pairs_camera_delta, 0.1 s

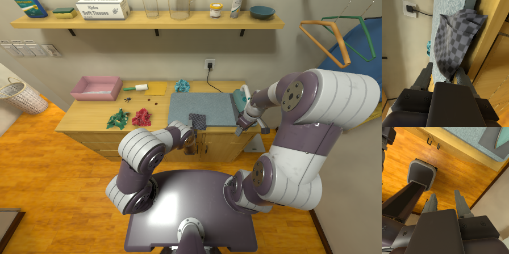R 262 20 660, 0 54 84, 82 -48 31, 44. L -6 -11 903, 0 -62 78, 0 78 62, 61. Base. Head 0 57. Camera 1677, 0 -54 -84

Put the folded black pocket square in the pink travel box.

R: position x=+0 y=+0 z=+0 | L: position x=+7 y=+0 z=+0 rotation rx=+0.1 ry=+0.0 rz=+0.0 grip=+3 | base forward=+0 left=+0 turn_left=+0.0
